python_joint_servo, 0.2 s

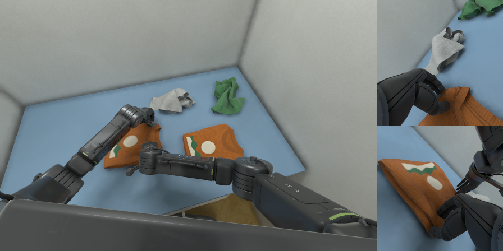R joints 38 -7 -91 75 4 -67 68, 375 197 826, 0 0 -100, 89 45 0, 25, tips 13 21 104, 18 58 105, 3 58 105, -10 58 102, -23 60 91. L joints 19 31 -33 84 20 -52 27, 549 233 826, 0 0 -100, -100 6 0, 25, tips 13 -20 105, 18 -58 105, 3 -58 105, -11 -58 102, -23 -59 92. Torso joints 838. Base. Head 6 57. Camera 123 9 1495, 54 5 -84, 10 -100 0
right.servo_j([0.658, -0.124, -1.586, 1.312, 0.066, -1.161, 1.194])
right.gripper.move(0.025)
right.move_thumb(0.013, 0.021, 0.104)
right.move_index(0.018, 0.058, 0.105)
right.move_middle(0.003, 0.058, 0.105)
right.move_ring(-0.010, 0.058, 0.102)
right.move_little(-0.023, 0.060, 0.091)
left.servo_j([0.329, 0.535, -0.571, 1.468, 0.344, -0.905, 0.472])
left.gripper.move(0.025)
left.move_thumb(0.013, -0.020, 0.105)
left.move_index(0.018, -0.058, 0.105)
left.move_middle(0.003, -0.058, 0.105)
left.move_ring(-0.011, -0.058, 0.102)
left.move_little(-0.023, -0.059, 0.092)
torso.move(0.838)
base.move(0.000, 0.000, 0.000)
head.move(0.098, 1.001)

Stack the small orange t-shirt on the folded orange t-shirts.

right.servo_j([0.656, -0.124, -1.586, 1.308, 0.065, -1.156, 1.195])
right.move_thumb(0.013, 0.020, 0.104)
right.move_ring(-0.010, 0.058, 0.103)
right.move_little(-0.024, 0.059, 0.092)
left.servo_j([0.328, 0.535, -0.572, 1.461, 0.343, -0.898, 0.471])
left.gripper.move(0.024)
left.move_thumb(0.013, -0.021, 0.105)
left.move_ring(-0.010, -0.057, 0.103)
